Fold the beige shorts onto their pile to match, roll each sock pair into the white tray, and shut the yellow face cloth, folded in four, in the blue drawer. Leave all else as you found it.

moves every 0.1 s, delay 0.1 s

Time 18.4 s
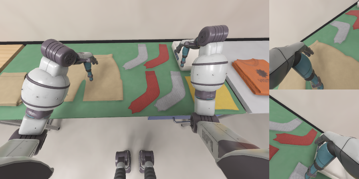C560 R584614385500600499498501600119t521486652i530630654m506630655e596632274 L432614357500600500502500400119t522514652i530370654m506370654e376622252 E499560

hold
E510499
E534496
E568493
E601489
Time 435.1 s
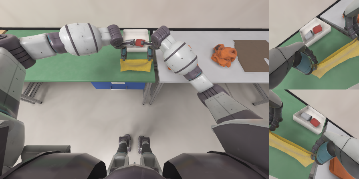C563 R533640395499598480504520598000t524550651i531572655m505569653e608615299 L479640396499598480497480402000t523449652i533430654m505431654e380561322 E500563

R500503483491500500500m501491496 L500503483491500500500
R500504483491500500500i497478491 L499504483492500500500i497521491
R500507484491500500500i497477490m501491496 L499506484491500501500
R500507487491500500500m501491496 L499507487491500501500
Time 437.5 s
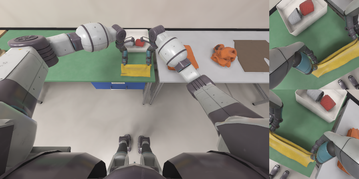C563 R533655396498581442503558581000t524550652i532571655m506567653e594612311 L479655398498581442497442419000t523450652i534431654m505432653e397568331 E500563

R501504506498500500500 L500504506498500500500
R501507511496500500500 L500507512496500500500
R500509514495500500500 L500509515495500500500
R500509515496500500500 L500509515496500501500
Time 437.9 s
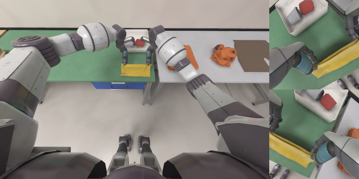C563 R533657398498580440503561580000t524550652i532571655m506567653e592611313 L479656400498580440497440420000t523450652i534431654m505432653e400569333 E500563

R500509514496500500500 L500509514496501501500
R500508513496500500500 L500508512496501500500
R500508513497500500500 L500508512496500500500
R500508512497500500500 L500509512497500501500t503469486
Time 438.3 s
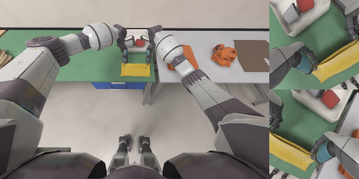C563 R533660404497575434503566575000t524550652i532570655m506566653e585607318 L479659405498575434497434425000t523450652i534431654m505432653e409571335 E500563

R501508512497500500500 L500509511497500501500e521501507
R501508511497500500500 L500508511497500500500
R500507510498499500500 L499507511497500500500
R500506509498499500500 L500507509
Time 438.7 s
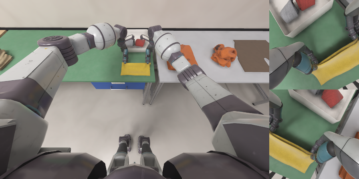C563 R533664408497571430503570571000t524550652i532570655m506566653e579603323 L479663410498572430497430428000t523450653i534431654m505432653e418572338 E500563

R500506509498500500500 L500506509498500501500
R501506509498500500500 L500506509498500501500
R500506508 L501506508498500500500
R500506508499500500500 L500507507498501500500
